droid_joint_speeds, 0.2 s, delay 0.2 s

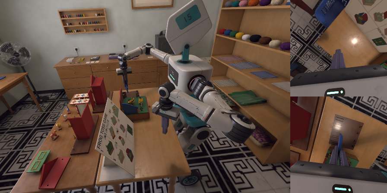R joints 115 53 -113 94 -76 86 -62, 486 -308 172, 1 0 -100, -98 -18 -1, 7. L joints 111 87 -92 135 -76 102 -81, 290 341 194, 0 0 -100, 76 -64 0, 0. Torso joints 325. Base. Camera 450 860 759, -10 -84 -53, -99 15 -5

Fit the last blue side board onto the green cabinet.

[0.02, -0.10, 0.19, 0.15, 0.06, 0.12, -1.28, 1.00, 0.00, 0.00, 0.00, 0.00, 0.00, 0.00, 0.00, 1.00, 0.000, 0.000, 0.000, 0.00]
